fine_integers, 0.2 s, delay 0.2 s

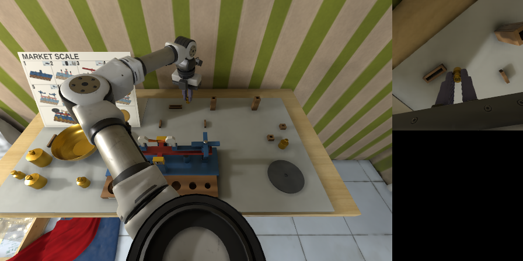R 823 36 84, 0 0 -100, -38 -92 0, 13. Base. Head 0 52. Camera 245 0 586, 61 0 -79, 0 -100 0
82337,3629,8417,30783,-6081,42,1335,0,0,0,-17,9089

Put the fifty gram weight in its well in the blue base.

82334,3661,8428,30786,-6085,45,0,-2668,1676,-2,-29,9087
